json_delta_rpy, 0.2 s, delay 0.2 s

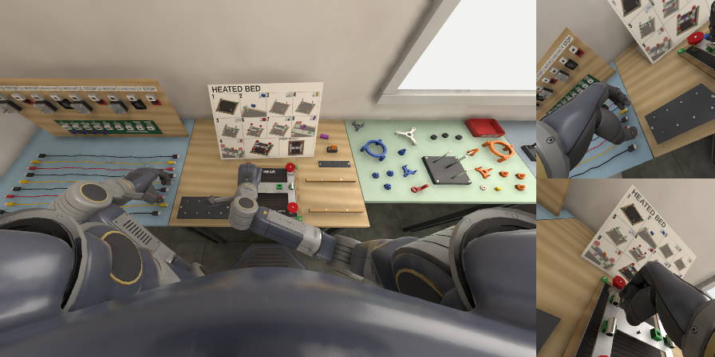R 408 78 82, 37 -1 -93, 93 0 37, 0, tips 21 44 80, 18 47 124, 6 43 75, -10 40 66, -23 39 59. L 324 342 151, 0 0 -100, -100 1 0, 44, tips 15 -17 124, 24 -76 126, 6 -76 125, -10 -40 66, -22 -39 60. Base. Head 0 63. Camera 96 2 685, 45 0 -89, 0 -100 0

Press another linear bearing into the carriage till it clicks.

{"right": {"position": {"x": -0.7, "y": -1.0, "z": -2.7}}, "left": {"position": {"x": -0.2, "y": -0.3, "z": 0.2}, "grip": 0.45}}
